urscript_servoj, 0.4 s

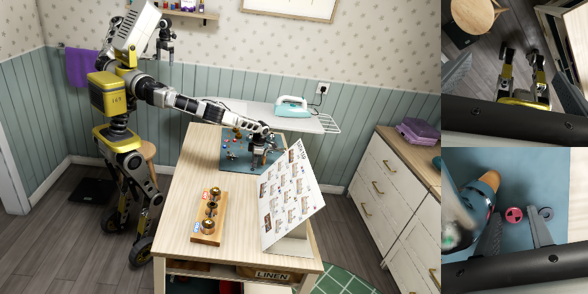R joints 92 76 -118 63 -76 67 32, 393 -597 24, 0 0 -100, -74 -67 0, 34. L joints 133 37 -102 101 126 -98 63, 378 143 358, 0 0 -100, 0 -100 0, 110. Torso joints 445. Base. Camera -656 -1219 852, 65 54 -53, 68 -72 11
servoj([1.5984, 1.3188, -2.0621, 1.0922, -1.3346, 1.1629, 0.5623]) # right
rq_move(176) # right
servoj([2.3242, 0.6531, -1.7868, 1.7706, 2.1987, -1.7075, 1.0961]) # left
rq_move(0) # left
set_torso([0.445])
set_base([0.000, 0.000, 0.0000])

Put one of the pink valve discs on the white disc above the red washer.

servoj([1.5961, 1.3182, -2.0619, 1.0915, -1.3339, 1.1606, 0.5618]) # right
rq_move(211) # right
